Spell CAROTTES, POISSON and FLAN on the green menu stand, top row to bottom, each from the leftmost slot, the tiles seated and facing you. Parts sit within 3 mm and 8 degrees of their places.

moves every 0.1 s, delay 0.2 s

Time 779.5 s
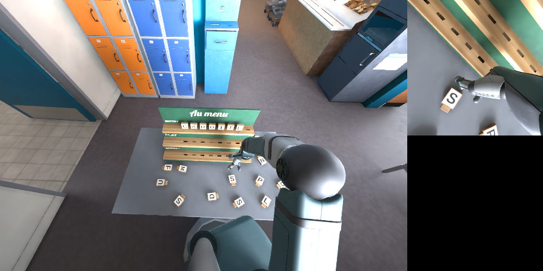C557 R550690318500580439500561580000t568550609i521542564m505543615e549559274 E570558

hold
hold
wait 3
R498501492500498500500t501497500
R497503484500496500500
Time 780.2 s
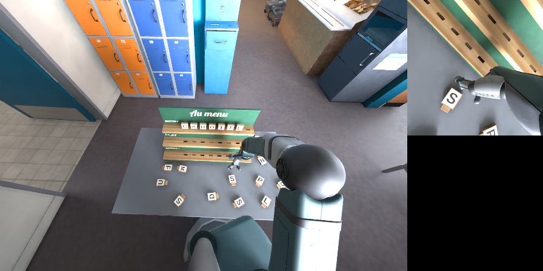C557 R550690318500580439500561580000t568550609i521542564m505542612e549559274 E570558

R496505478500494500500
R496508477500493500500
R496512481500494500500t500501500
R497516486500496500500
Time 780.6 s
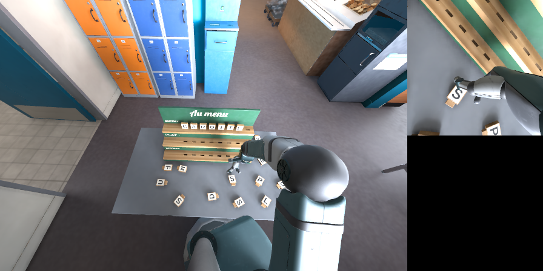C557 R549691311504580440495561579000t568548609i521542564m505542612e548557273 E570558

R498516493t500501500
R500515497t500499500
R500512499
R500509499
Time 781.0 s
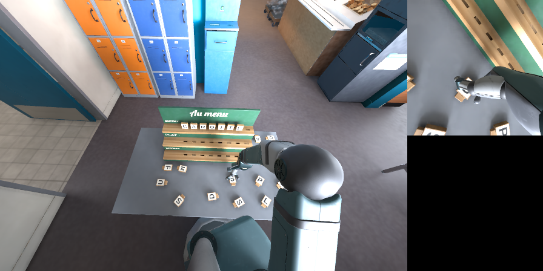C557 R548698306507580440491561579000t568548609i521542564m505542612e548560275 E570558

R499506500
R498504500500499500500
R497503500
R497502500
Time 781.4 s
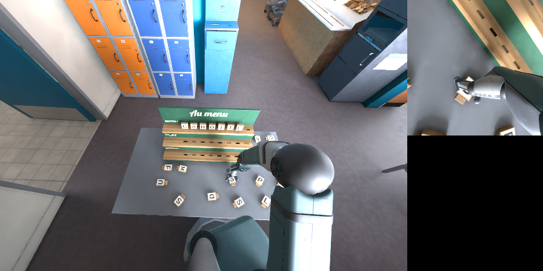C557 R548701306507580440491561579000t568547609i521542564m505542612e548563276 E570558

R499502500
R500502500
hold
Rm500501502
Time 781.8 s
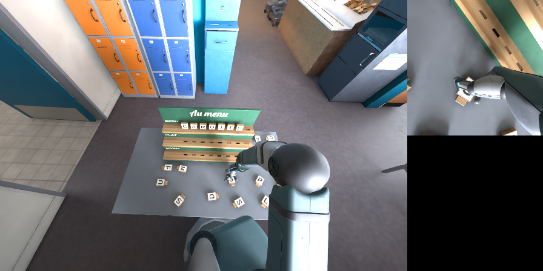C557 R547702306507579440490561579000t569547609i521542564m505541611e548563277 E570558

hold
Rm501502503
Rt491507502m501503502
Rm501504502
Rt491508501m501503501
Rt491508500m501503501
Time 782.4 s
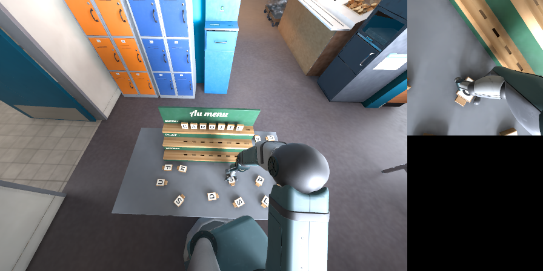C557 R547702306507580440490561579000t562552611i521542564m505541612e548563277 E570558

Rt491508500
Rm501503502
Rt492508500
Rt493506500
Rm501501502
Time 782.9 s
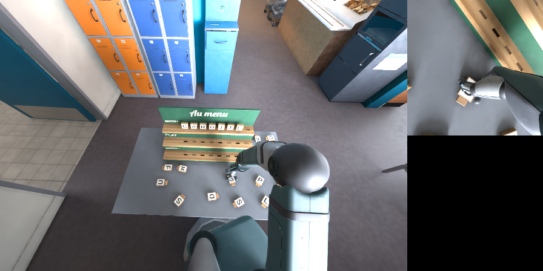C557 R547702306507580440490561579000t559554612i521542564m505542612e548563277 E570558

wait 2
R500499499m500501501
R500497499
R500493500
R500489500t497502500
R500487500t498500501
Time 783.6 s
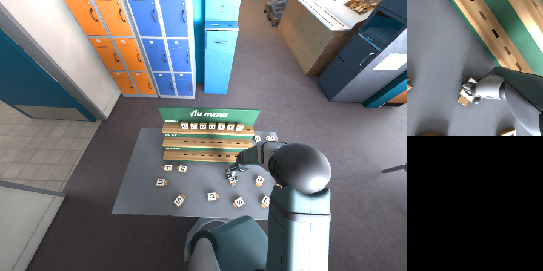C557 R547701306507579440490561579000t555558612i521542564m505543613e547562276 E570558

R500487499t498499501
R500491499m500500501
Rt497501501
hold
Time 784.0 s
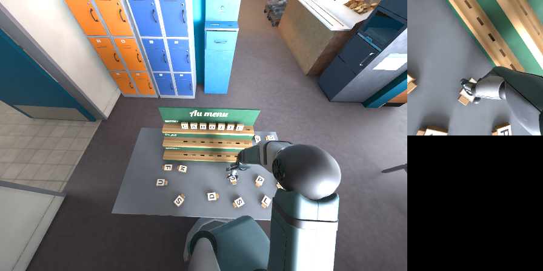C557 R547696306507580440490561579000t554557612i521542564m505543614e547558273 E570558

hold
Rt492504499m499505503
Rt492503500
Rm499505503
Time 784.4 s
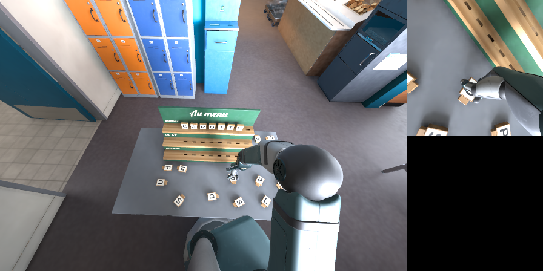C557 R547696306507579440490561579000t553559612i521542564m504545616e547558273 E570558

Rt494501501m500502502
Rm501499501
Rt496501500m501497500
hold
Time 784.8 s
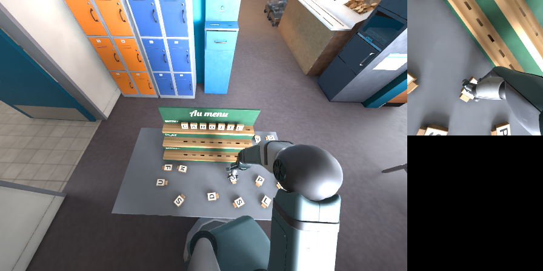C557 R547696306507579440490561579000t550560612i521542564m503552621e547558273 E570558

hold
hold
R501492502502500500500
R503483505504501500500
